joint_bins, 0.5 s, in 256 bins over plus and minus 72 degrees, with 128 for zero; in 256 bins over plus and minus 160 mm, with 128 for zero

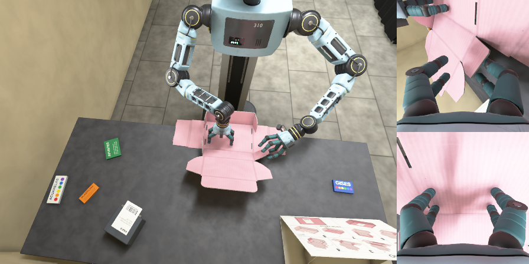R joints 32 20 -56 96 31 -94 -36, 444 -66 768, 13 0 -99, -1 100 0, 96, tips 19 -56 131, 19 57 131, -19 56 131, -19 -56 131. L joints 37 60 -69 96 132 -20 -103, 508 147 824, 46 -76 -47, 11 57 -81, 51, tips 19 34 131, 19 -33 131, -19 -33 131, -19 34 131. Torso joints 691. Base. Camera 961 -89 1807, -47 -8 -88, -12 99 -3

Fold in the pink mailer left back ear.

128 128 128 128 128 128 128 219 128 128 128 128 128 128 128 128 128 128 128 128 148 112 116 117 123 100 141 112 128 127 127 128 128 128 128 128 128 128 128 128 128 128 128 128
